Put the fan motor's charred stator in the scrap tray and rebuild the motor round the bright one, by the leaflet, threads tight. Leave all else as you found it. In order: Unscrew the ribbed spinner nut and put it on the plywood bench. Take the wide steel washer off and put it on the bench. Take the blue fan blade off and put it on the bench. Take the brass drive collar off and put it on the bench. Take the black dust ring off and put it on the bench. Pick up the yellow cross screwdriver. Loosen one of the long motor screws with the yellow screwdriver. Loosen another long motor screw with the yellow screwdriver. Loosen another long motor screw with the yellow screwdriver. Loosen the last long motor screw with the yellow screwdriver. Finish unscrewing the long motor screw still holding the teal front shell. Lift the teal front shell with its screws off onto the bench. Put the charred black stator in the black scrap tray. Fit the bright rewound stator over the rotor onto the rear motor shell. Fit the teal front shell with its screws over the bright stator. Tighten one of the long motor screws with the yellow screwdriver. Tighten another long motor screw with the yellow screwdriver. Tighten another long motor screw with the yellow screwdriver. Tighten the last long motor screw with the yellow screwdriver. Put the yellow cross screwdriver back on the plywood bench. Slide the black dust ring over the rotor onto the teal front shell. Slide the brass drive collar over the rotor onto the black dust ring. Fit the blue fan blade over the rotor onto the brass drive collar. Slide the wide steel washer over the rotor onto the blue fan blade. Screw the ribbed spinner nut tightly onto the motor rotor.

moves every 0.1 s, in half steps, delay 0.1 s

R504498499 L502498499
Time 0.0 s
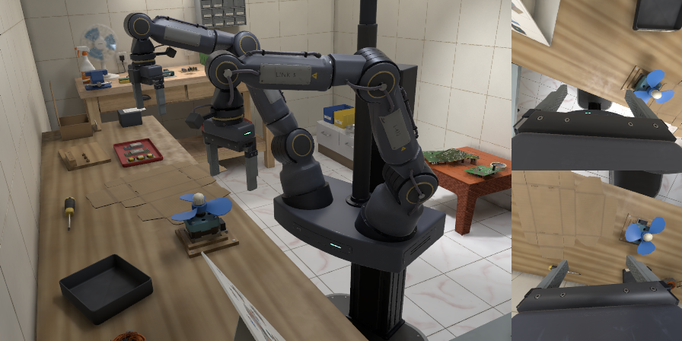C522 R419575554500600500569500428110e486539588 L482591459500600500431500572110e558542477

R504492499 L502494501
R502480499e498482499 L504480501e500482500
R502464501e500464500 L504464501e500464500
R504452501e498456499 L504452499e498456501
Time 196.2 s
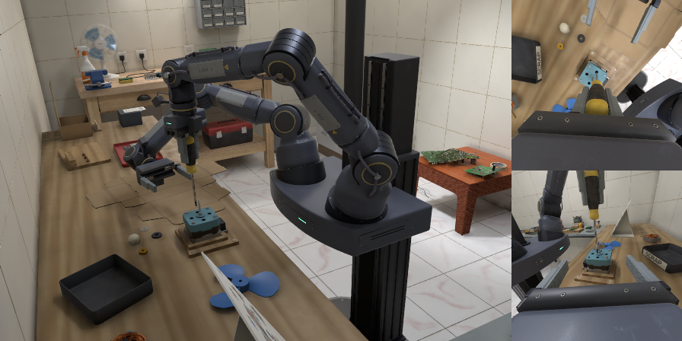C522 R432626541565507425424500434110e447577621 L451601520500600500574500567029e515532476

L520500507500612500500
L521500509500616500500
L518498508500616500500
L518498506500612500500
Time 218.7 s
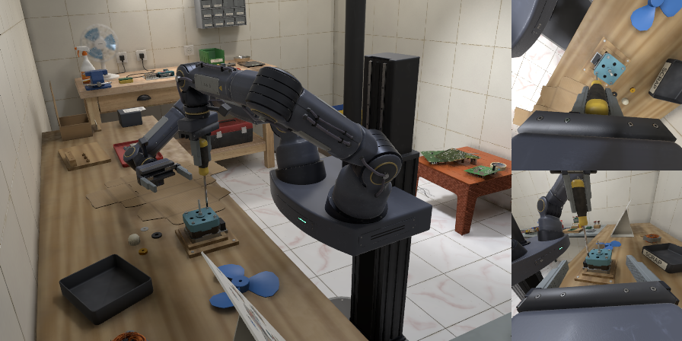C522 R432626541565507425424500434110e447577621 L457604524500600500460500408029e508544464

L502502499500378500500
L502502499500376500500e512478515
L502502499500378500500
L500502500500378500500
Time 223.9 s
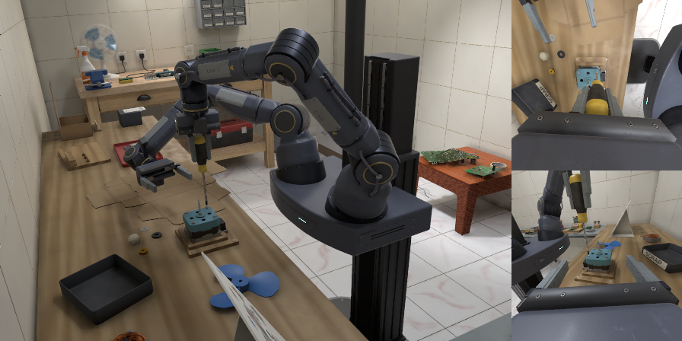C522 R432626541565507425424500435110e447577621 L457602524500600500597500523029e516531475

L504498499502616501500
L506500498500608500500
L504508499500570500500
L504514499500518500500
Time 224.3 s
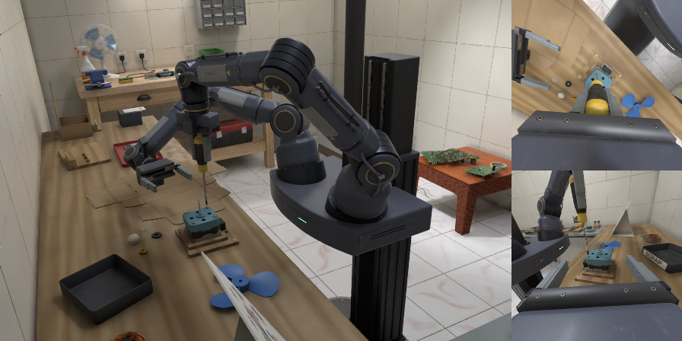C522 R432626541565507425424500435110e447577621 L457603524500600500577500437029e513536470

L502510499500458500500e499502502
L502504499500412500500
L500502500500394500500
L502502499500386500500
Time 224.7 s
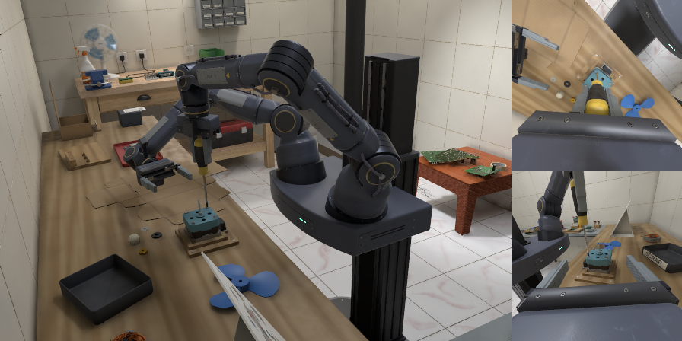C522 R432626541565507425424500434110e447577621 L457604524500600500595500469029e514534472

L501502498500386500500
L501502498501386502500
L501502498500388500500
L501502498500388500500
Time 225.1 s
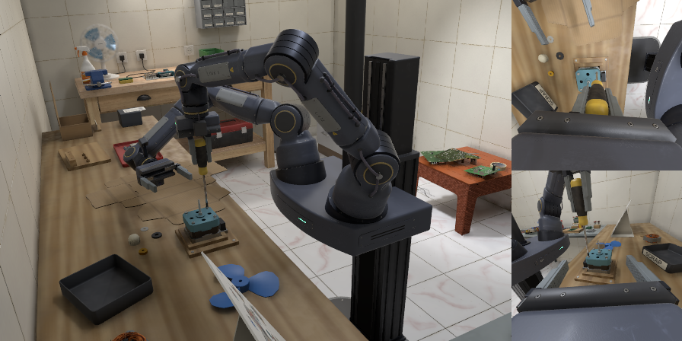C522 R432626541565507425424500434110e447577621 L457604524500600500592500540029e517530476

L501502498500386500500
L503502497498384501500e509488520
L503502497498386501500
L503502497500386500500
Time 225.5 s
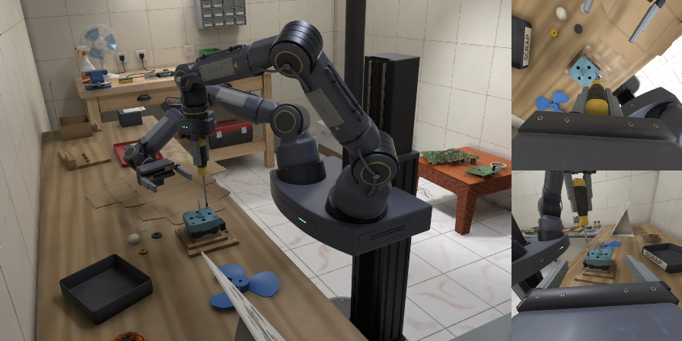C522 R432626541565507425424500434110e447577621 L457604524500600500524500597029e520527481

L503502497500386500500
L503502497500392500500
L503502497500430500500
hold
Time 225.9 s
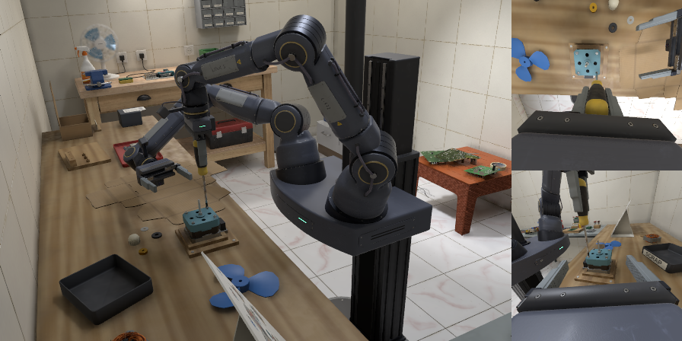C522 R432626541565507425424500434110e447577621 L457604523500600500450500586029e522524486

hold
hold
L504492499
L501482498500504500500
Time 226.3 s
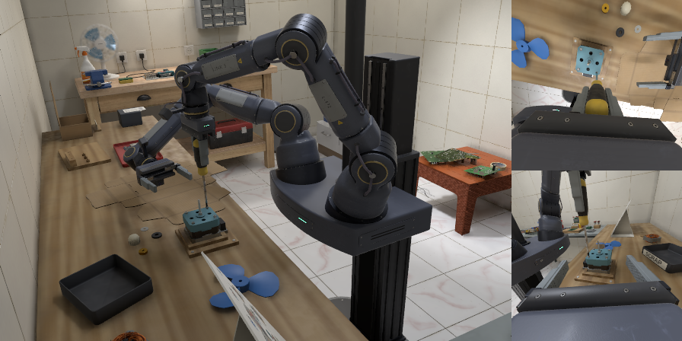C522 R432626541565507425424500434110e447577621 L457604523500600500446500584029e523524486

L494478493501534502500
L486484487501568502500
L481492482500592500500
L476498479498608501500
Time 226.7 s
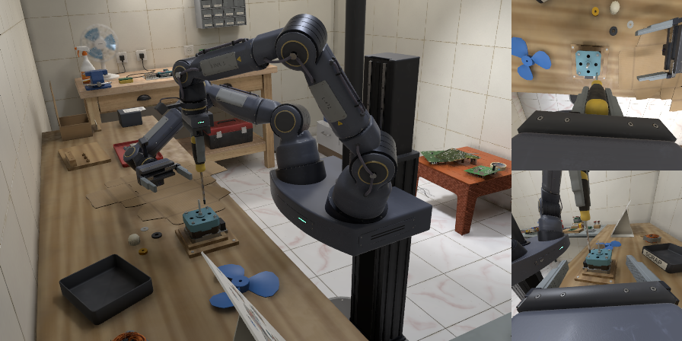C522 R432626541565507425424500435110e447577621 L455601522500600501468499595029e522525484

L477498481500610500500
L478498481500612500500
L482498478501614502500
L488500476501614502500e481526466
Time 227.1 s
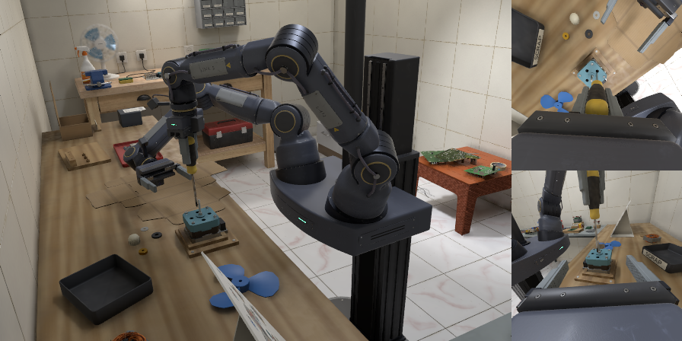C522 R432626541565507425424500435110e447577621 L449601517500600500556500583029e516531478

L495498472501612502500
L503498470500612500500
L508498469500614500500
L509498471500612500500
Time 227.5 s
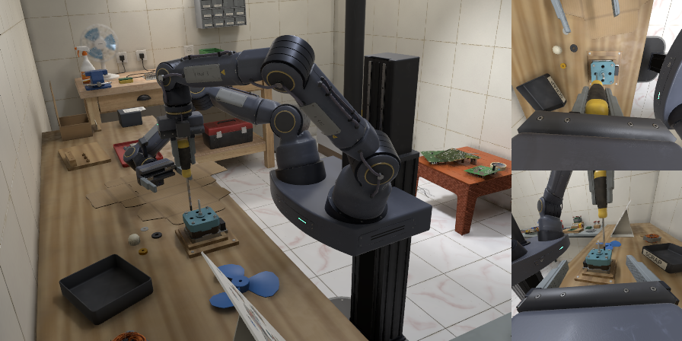C522 R432626541565507425424500435110e447577621 L448601512500600500599500513029e515535470

L510498468500612500500
L511500470501614502500
L510500475501612502500
L507500480500614500500e493524467
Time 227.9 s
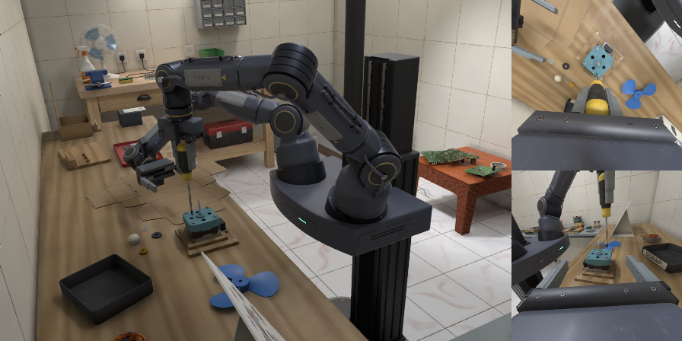C522 R432626541565507425424500435110e447577621 L449601505500600501577500436029e516537462

L507504486500616500500e488528470
L504504493500612500500e490526476
L504504499501604502500
L502504499501592502500
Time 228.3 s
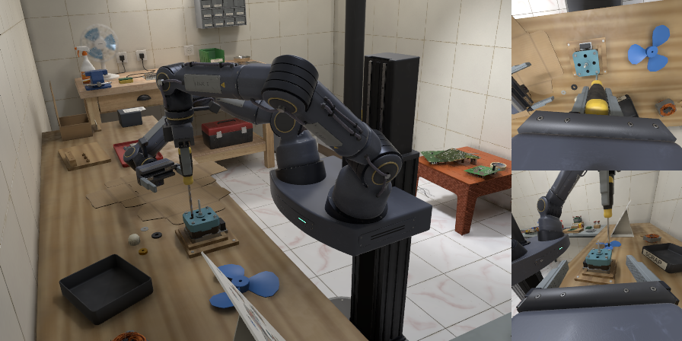C522 R432626541565507425424500435110e447577621 L450602503500600500503500400029e514543457

L504502499500566500500
L504500499500542500500
L502498499500520500500
hold
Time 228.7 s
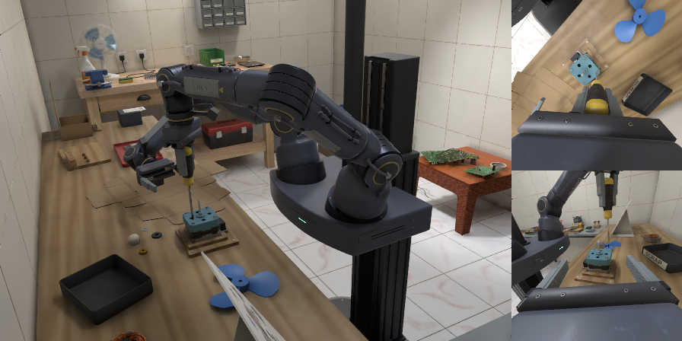C522 R432626541565507425424500434110e447577621 L450603503500600500461500408029e513545456

hold
hold
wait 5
L504506499
L506512498
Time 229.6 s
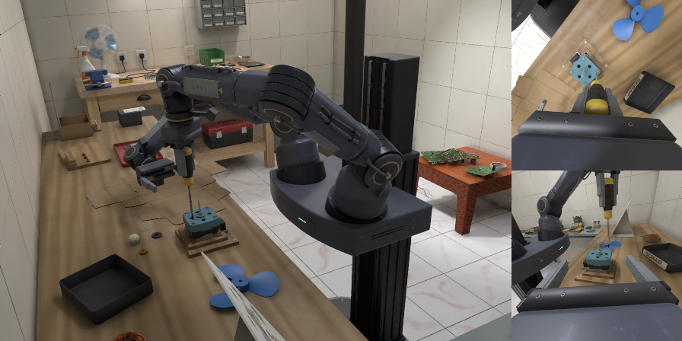C522 R432626541565507425424500434110e447577621 L450603503500600500460500408029e512545455

L506512498
L504510499500492500500
L502506499500450500500
L502506499500406500500
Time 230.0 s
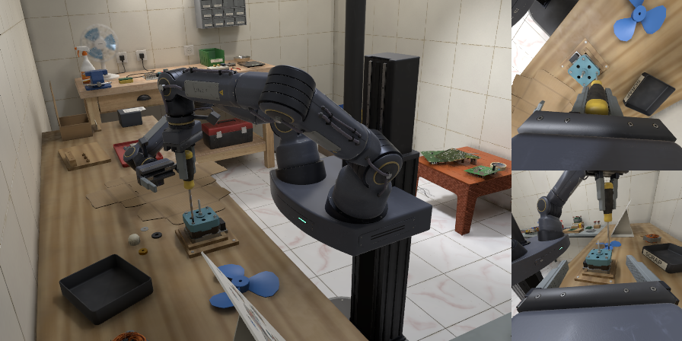C522 R432626541565507425424500434110e447577621 L450605503500600500474500403029e513544456

L502506501500384500500e506484515
L502506501500380500500
L502506499502378499500
L502504499500376500500
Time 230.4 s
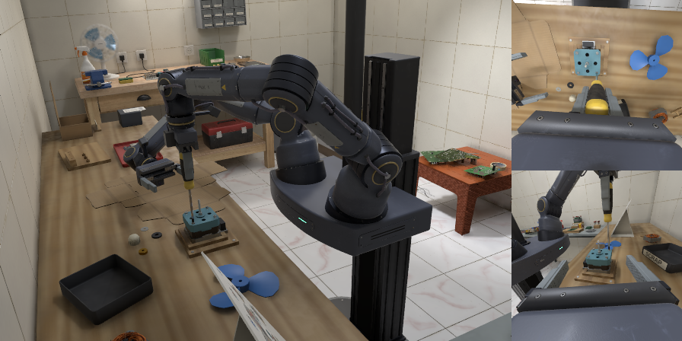C522 R432626541565507425424500434110e447578621 L450605503500600500558500418029e515539459

L502504501500378500500
L502504499500376500500
L502504499500378500500
L502504499500378500500e503488520
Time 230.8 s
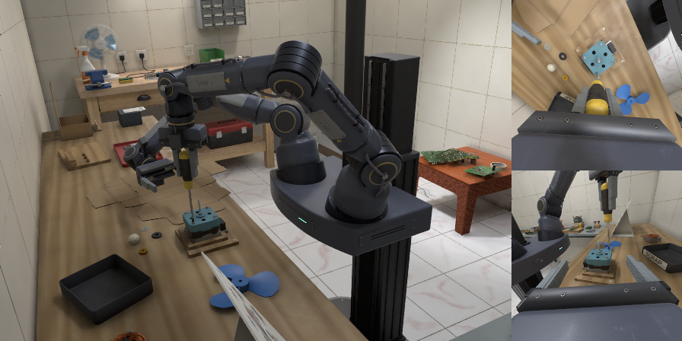C522 R432626541565507425424500434110e447577621 L450605503500600500599500484029e517535463

L502504499500380500500
L501504498502380499500
L501504498502378499500
L502504499500380500500
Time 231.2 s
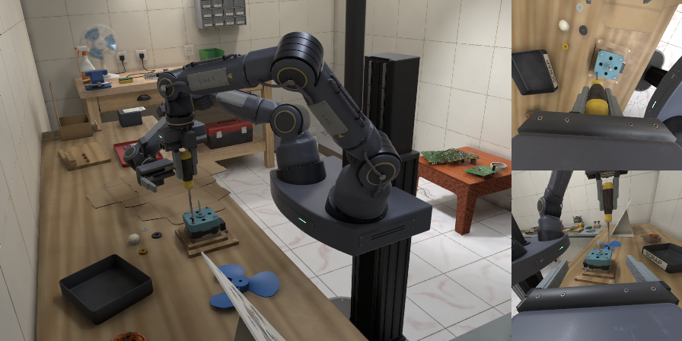C522 R432626541565507425424500434110e447577621 L450605503500600500567500575029e519531469

L502504499500378500500
L502504499500380500500
L503504497500380500500
L503504497500380500500
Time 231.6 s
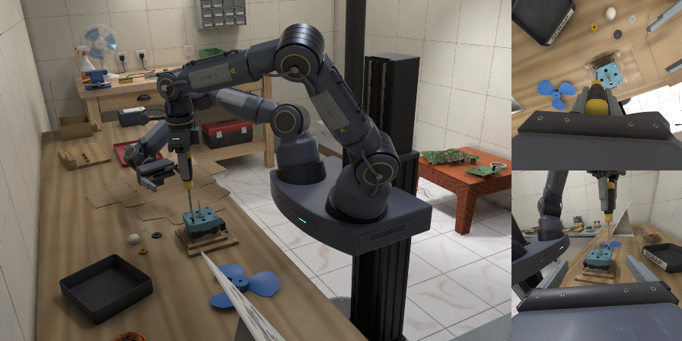C522 R432626541565507425424500434110e447577621 L449605503500600500483500599029e521528476

L504504499500378500500
L504504499500380500500
L504504499500378500500e504492522
L504504499500380500500
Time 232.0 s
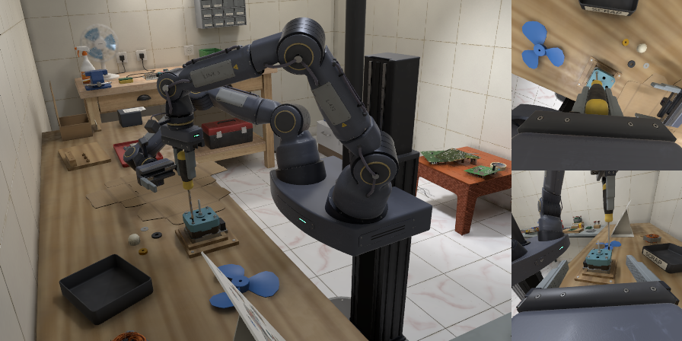C522 R432626541565507425424500434110e447577621 L450605503500600500412500548029e522525481

L504504499500380500500
L504504501500380500500
L504504501500378500500
L504504501500378500500
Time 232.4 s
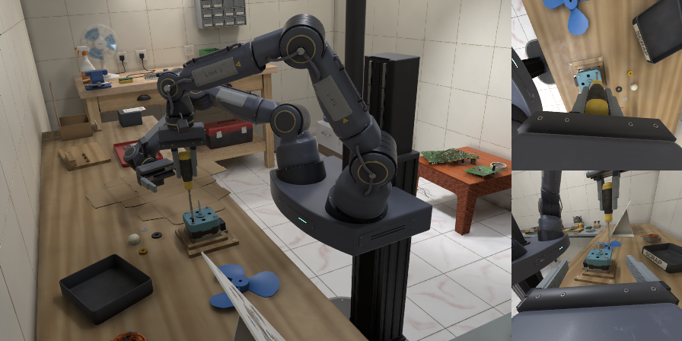C522 R432626541565507425424500434110e447577621 L450605503500600500404500472029e523524486

L504504501500378500500
L504504501500386500500
L504504501500430500500
L504504501500472500500
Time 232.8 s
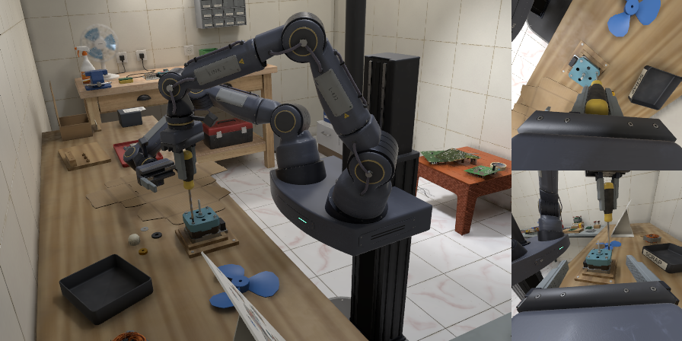C522 R432626541565507425424500434110e447577621 L450605503500600500458500409029e524522493

hold
L504504499500500500500
L502502499
L502492499
L504482499500508500500
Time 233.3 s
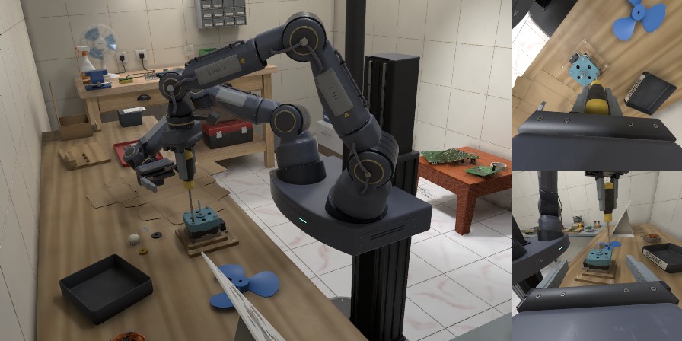C522 R432626541565507425424500434110e447577621 L450605503500600500460500408029e525522494

L504482499501550502500
L504492499500596500500
L501498498500618500500
L499498498500620500500e490510463
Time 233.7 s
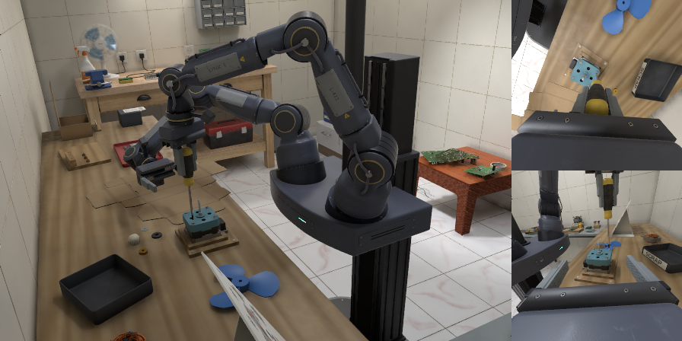C522 R432626541565507425424500435110e447577621 L450603503500600500423500437029e524523489

L502498499501620502500
L502498499501618502500
L502498499500620500500
L500500500500620500500
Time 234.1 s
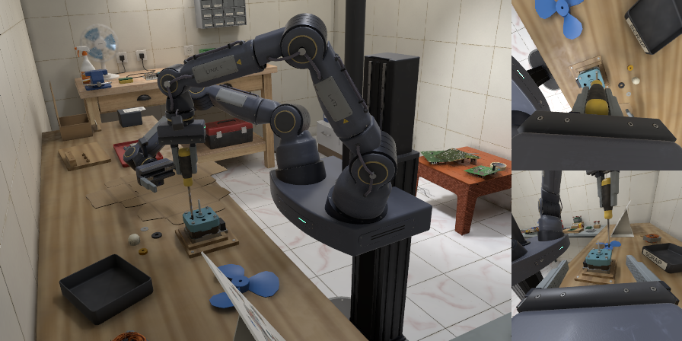C522 R432626541565507425424500435110e447577621 L450602503500600500402500521029e523524482

L502500499500618500500
L502498499500622500500
L502498499500622500500
L502500501500622500500
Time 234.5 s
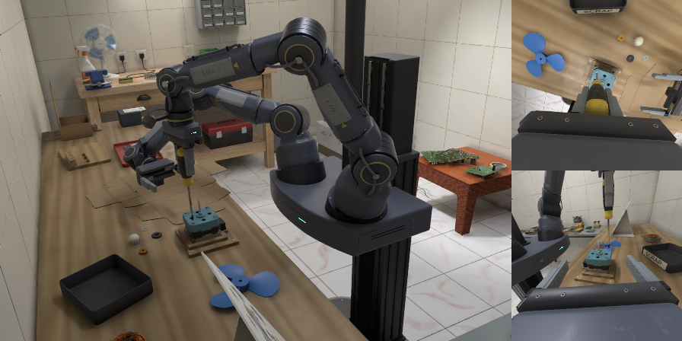C522 R432626541565507425424500435110e447577621 L450603503500600500454500589029e522527477

L502500501500620500500
L502500501500620500500
L502498499500622500500e488518468
L504498499500620500500
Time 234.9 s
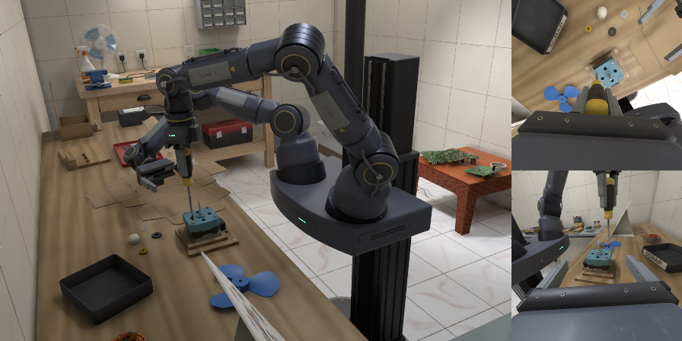C522 R432626541565507425424500435110e447577621 L449603503500600500541500591029e520530471

L504500499500622500500
L504500501500620500500
L506498500500622500500
L506498500502620501500
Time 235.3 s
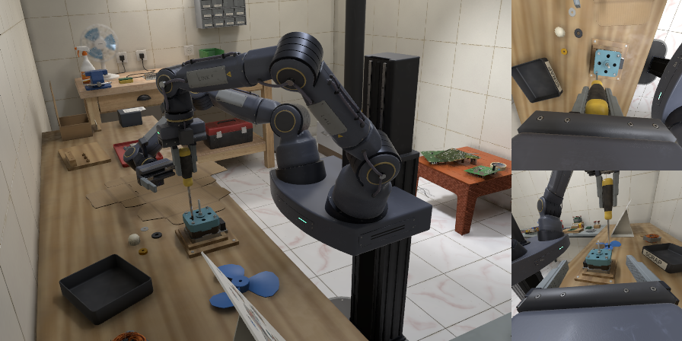C522 R432626541565507425424500435110e447577621 L450603503500600500597500524029e518533466

L504500499502620501500
L504500499500622500500
L504500499498620501500e486528477
L504498499501620502500
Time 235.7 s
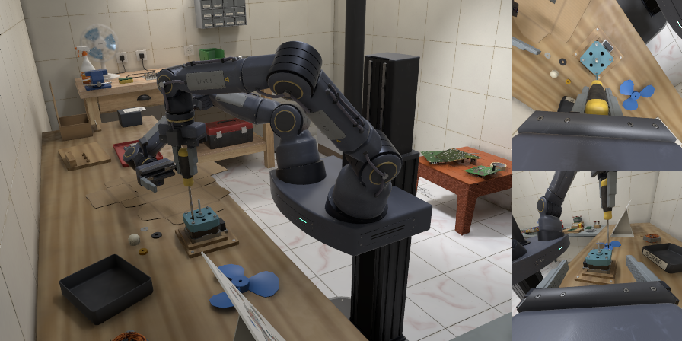C522 R432626541565507425424500435110e447577621 L450603503500600500579500439029e516538461

L505500497500620500500
L503498497500620500500
L503500497500618500500
L503500497500612500500
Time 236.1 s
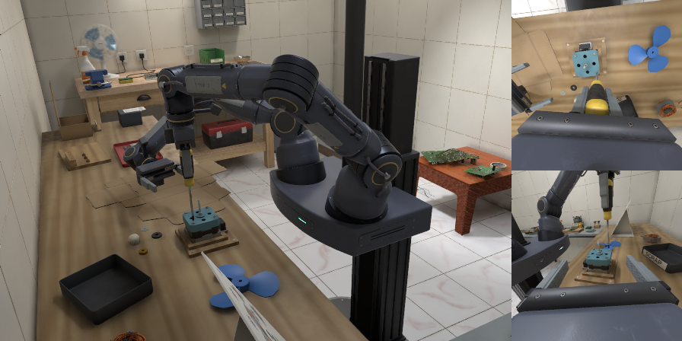C522 R432626541565507425424500435110e448577621 L450603503500600500502500400029e514542457

L504508499500570500500
L502514499502518499500
L502510499500456500500e498500501
L504504501500406500500e505486511
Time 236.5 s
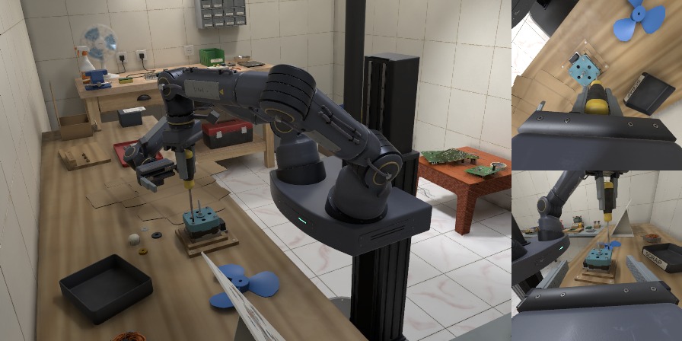C522 R432626541565507425424500434110e447577621 L450605503500600500466500406029e513544456

L504504501500382500500
L502502501500376500500
L502504499499376498500
L502504499501374498500
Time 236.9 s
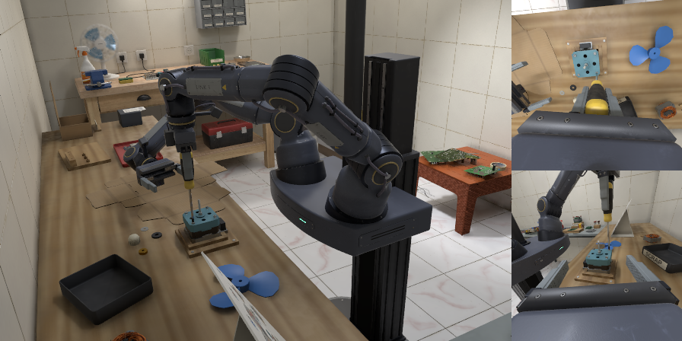C522 R432626541565507425424500434110e447577621 L450605503500600500548500412029e515539460

L502504499500378500500e505484519
L502504499500376500500
L502504499500378500500
L502504499500376500500
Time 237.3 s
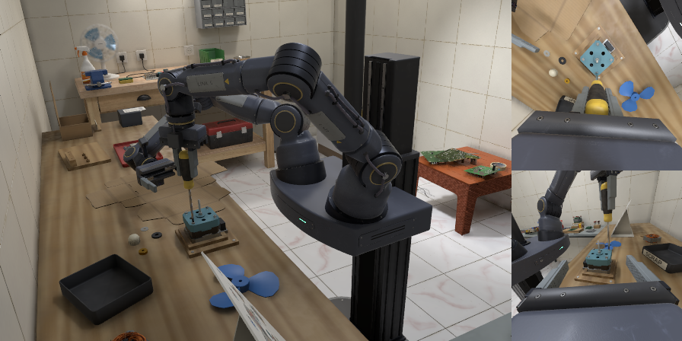C522 R432626541565507425424500434110e447577621 L450605503500600500596500471029e517536463

L502504499499376498500
L501504498502374499500
L501504498502378499500
L501504498500378500500
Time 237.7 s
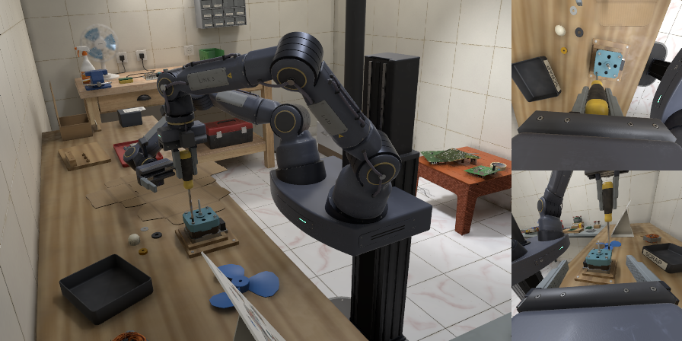C522 R432626541565507425424500434110e447577621 L450605503500600500575500566029e519531470

L502504499500376500500
L503504497500376500500e503490520
L503504497500376500500
L503502497502376499500
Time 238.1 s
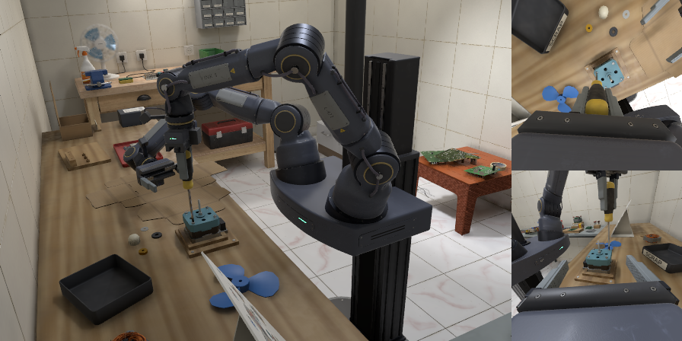C522 R432626541565507425424500434110e447577621 L449605503500600500507500600029e520528474

L504504499500376500500
L504504499500376500500
L504504499500376500500
L504504499500374500500
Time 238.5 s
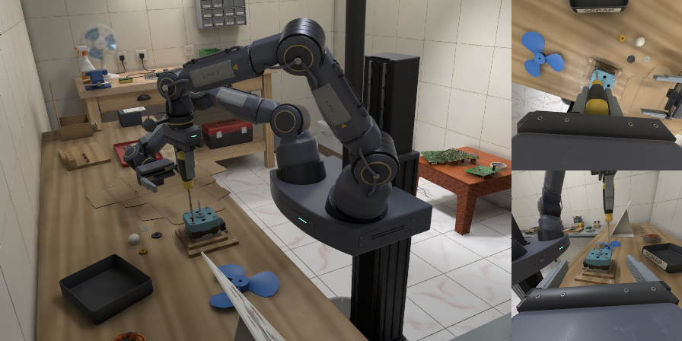C522 R432626541565507425424500434110e447577621 L450605503500600500427500568029e522526480

L504504499500378500500
L504504499500376500500
L506504498500376500500
L506504500500378500500
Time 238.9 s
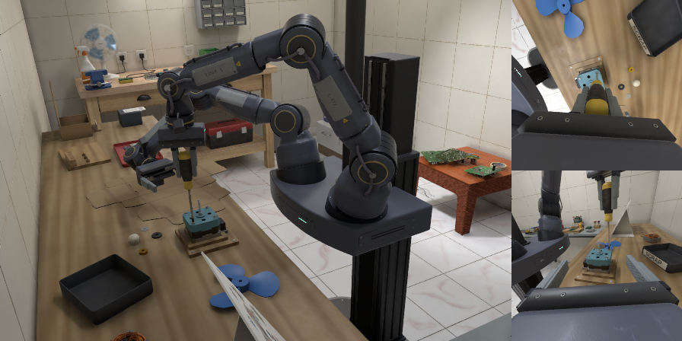C522 R432626541565507425424500434110e447577621 L450605503500600500401500483029e523524486

L504504501500376500500e503496528
L504504501500386500500
L504504499500426500500
hold
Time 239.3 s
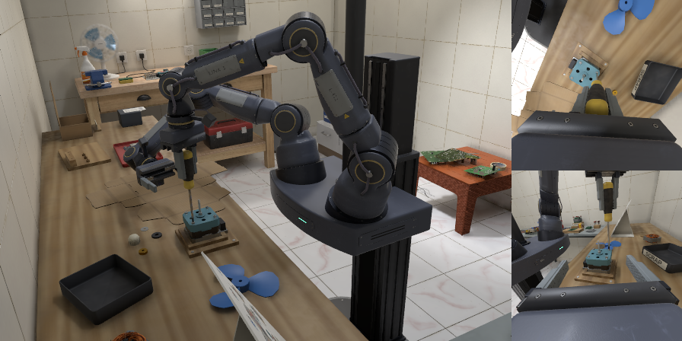C522 R432626541565507425424500434110e447577621 L450605503500600500449500414029e525522492

L502504499
hold
L502502499
L504492499
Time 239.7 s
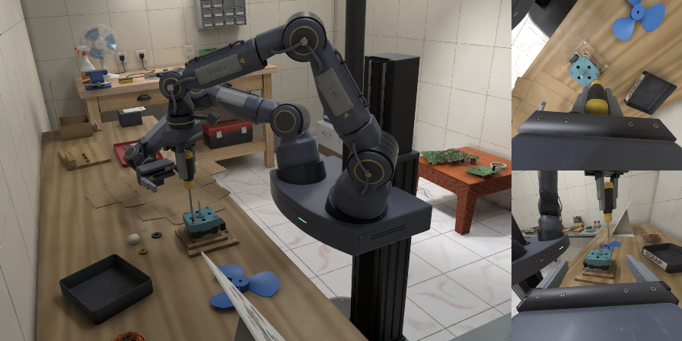C522 R432626541565507425424500434110e447577621 L450605503500600500459500409029e525522493

L504482499500506500500
L504482499500548500500
L501490498500594500500
L501498498500616500500
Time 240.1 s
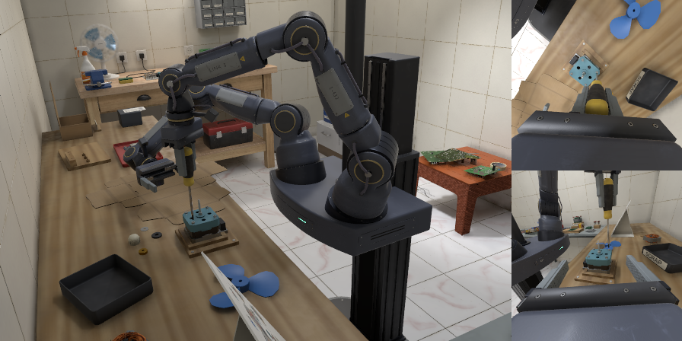C522 R432626541565507425424500434110e447577621 L450602503500600500439500421029e525522491

L501498498501620502500
L501498498502620501500
L501498498500618500500
L500500500500622500500
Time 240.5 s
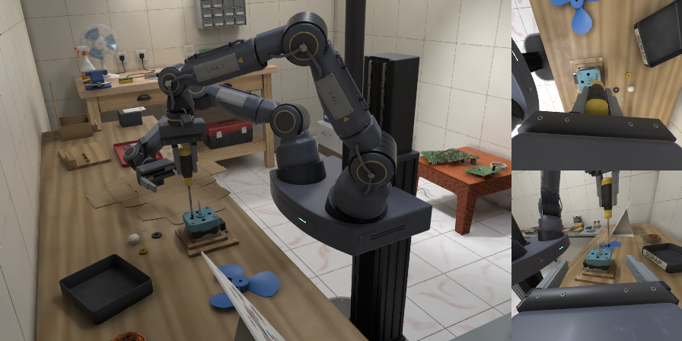C522 R432626541565507425424500435110e447577621 L450602502500600500400500498029e524524484

L501500502500620500500
L502500499500618500500
L502498499500620500500e490514468
L502498499500622500500
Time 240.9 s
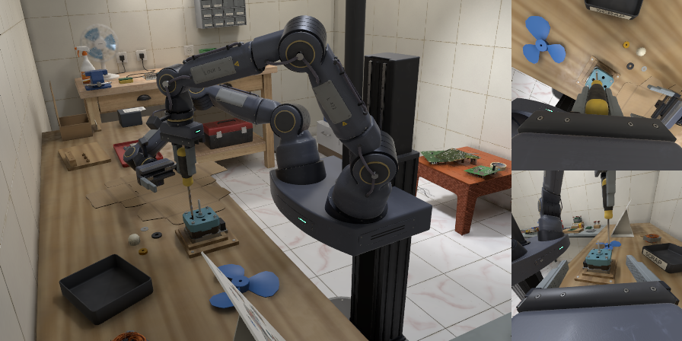C522 R432626541565507425424500435110e447577621 L450603503500600500435500576029e522526478

L502498499500622500500
L502500501500618500500
L502500501500620500500
L502500501500618500500
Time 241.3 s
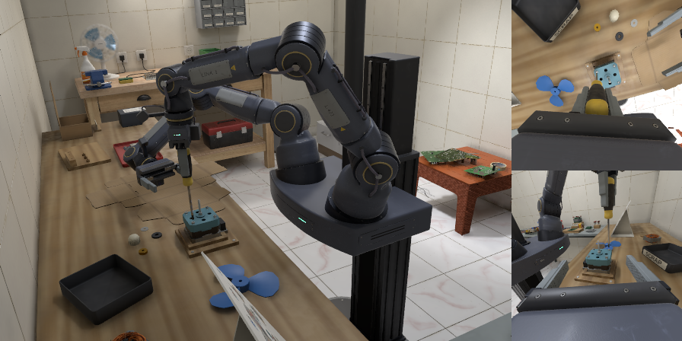C522 R432626541565507425424500435110e447577621 L449603503500600500520500598029e520529473

L504498501500622500500
L504498501500622500500
L504500499502622501500
L504500499502620499500e488522470
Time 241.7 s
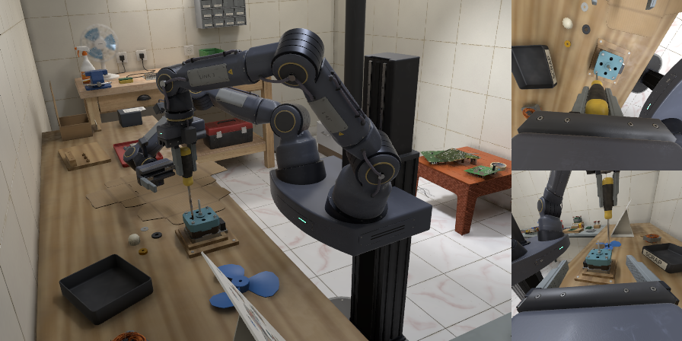C522 R432626541565507425424500435110e447577621 L450603503500600500589500545029e519532468

L506498498500618500500
L504498499501618502500
L504500499501620502500
L504500499500620500500
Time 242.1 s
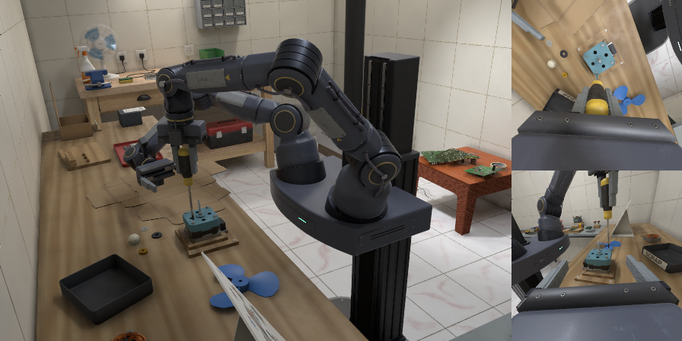C522 R432626541565507425424500435110e447577621 L450603503500600500591500458029e517536462

L504498499500618500500
L504500499500620500500e488528476
L504500499501622502500
L503500497501620502500
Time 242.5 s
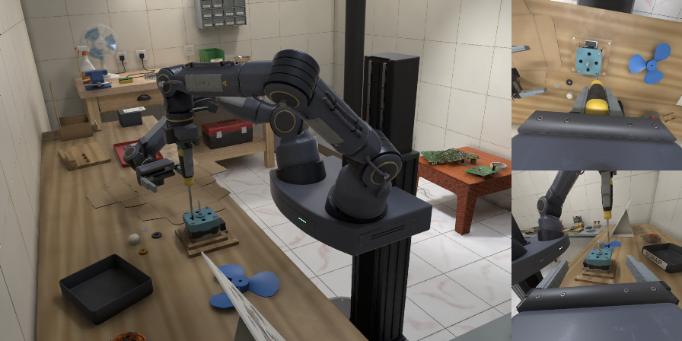C522 R432626541565507425424500435110e447577621 L450603503500600500524500403029e514541458

L503500497500612500500
L504506499500572500500
L504512499500518500500
L504510499500454500500
